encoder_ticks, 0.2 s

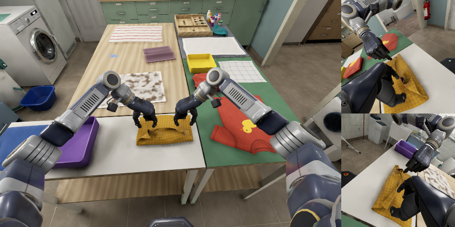R joints 29 64 -71 63 95 -83 -59, 513 -85 74, -17 0 -99, 0 100 0, 28, tips 15 17 124, 15 77 125, 6 43 74, -10 40 66, -21 39 59. L joints 28 62 -66 64 91 -86 -58, 511 79 75, -17 0 -99, 0 100 0, 27, tips 15 -17 124, 15 -76 125, 6 -44 74, -10 -40 66, -21 -39 60. Torso joints 623. Base. Camera 113 -4 620, 64 -3 -76, -5 -100 0
2381,2777,1244,2770,3128,1101,1375,28,15,17,124,15,77,125,6,43,74,-10,40,66,-21,39,59,2362,2750,1296,2774,3078,1075,1384,27,15,-17,124,15,-76,125,6,-44,74,-10,-40,66,-21,-39,60,623,0,0,2048

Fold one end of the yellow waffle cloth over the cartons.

2439,2755,1209,2881,3105,1134,1415,28,15,17,124,15,77,125,6,43,74,-10,40,66,-22,39,60,2415,2714,1274,2886,3046,1094,1423,28,15,-17,125,15,-76,125,6,-44,75,-10,-40,66,-21,-39,59,623,0,0,2048
